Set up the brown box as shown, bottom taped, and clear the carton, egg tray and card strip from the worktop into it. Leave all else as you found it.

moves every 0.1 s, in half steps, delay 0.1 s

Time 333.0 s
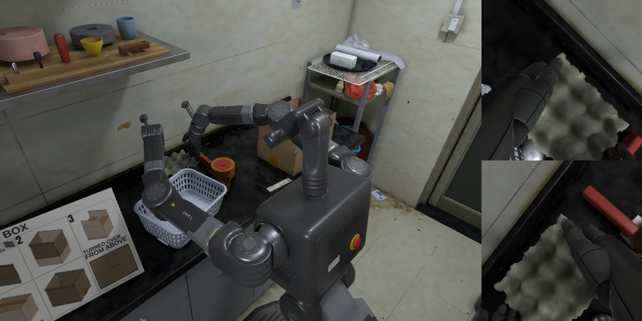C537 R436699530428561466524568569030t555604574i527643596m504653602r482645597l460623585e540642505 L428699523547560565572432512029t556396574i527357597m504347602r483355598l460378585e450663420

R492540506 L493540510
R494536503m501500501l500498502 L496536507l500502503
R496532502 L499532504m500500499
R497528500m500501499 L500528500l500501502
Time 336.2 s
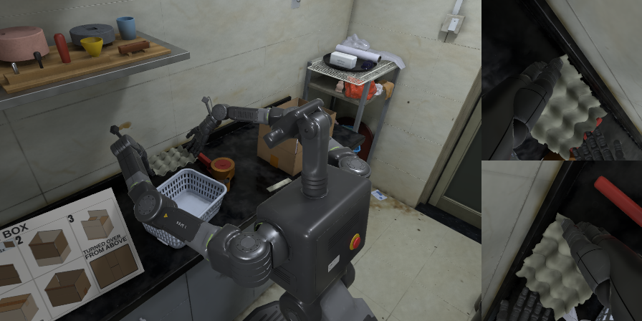C537 R441689537414522454498588547031t555604574i527643596m504655599r482646595l460623585e556651517 L420689520560522576546412490030t556396574i527357597m504346602r482355598l460377585e445666413

Rm500499502 Lm500503502
Rm500499502r500498503 Lm500502502r501501501
Rm500498503
R503474494m500497504r500497503e500484497 L504474496
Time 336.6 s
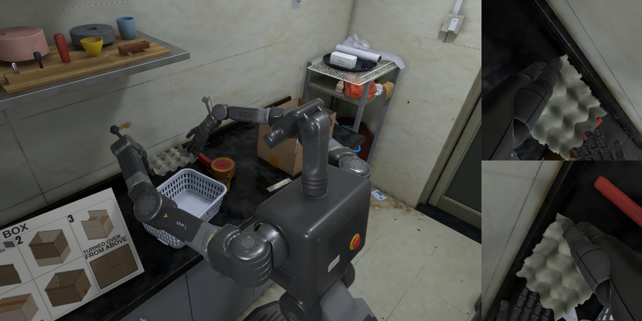C537 R441689537414522454498588547031t555604574i527643596m504655600r482646595l460623585e556651517 L420689520560522577546412490029t556396574i527357597m504347602r483355598l460377585e445666413

R507436490m500498503r500497504 L508438491
R511410486r500497504 L514412486r500501501
R512408481m500499501r500497504 L517406483
R518416476m500498502 L522414477
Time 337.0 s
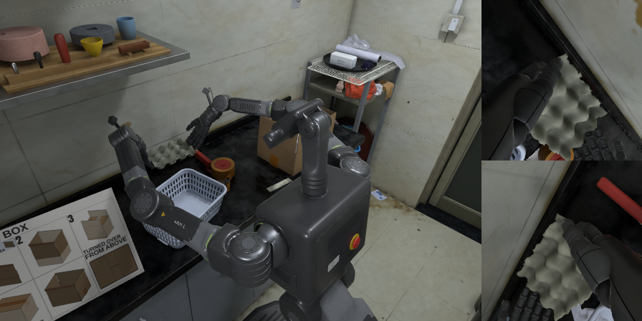C537 R443676536414522454498588547030t555604574i527643596m504654602r482645597l460623585e558644517 L421676518560523577546412490030t556396574i527357597m505347602r483355597l460377585e444662412

R526426467m500498502e530456501 L532424470501500499500r499501502e478480468
R537432458499496501500e543458505 L543432458501498499500
R544436448500494503500e550462506 L553436448501498499500
R548444444499494501500m500500499 L558442445503498497500m499503503r499500500
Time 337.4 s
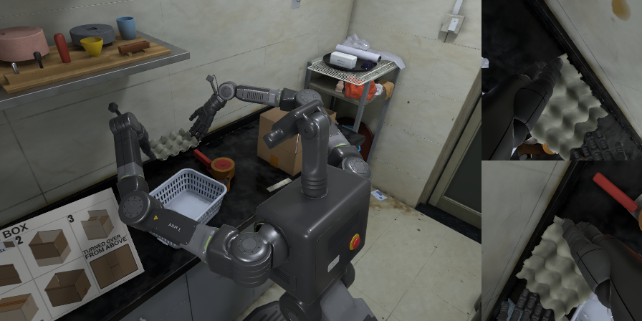C537 R449661529415523453498588547029t555604574i527643596m505652604r483644599l460623585e566634517 L428661511559523578546412491030t556396574i527357597m504346601r482354597l460377585e439658404

R551444444499494501500m500500498r499499501 L558442445503498497500r500501501
R551448444m500500498 L558448445501498499500r500501501
R551446444499494501500m499501498r499499500 L557446444501498499500m500503504r500501501
R551446444499494501500m499501497e547472495 L558446442503498497500m500503504r500501501
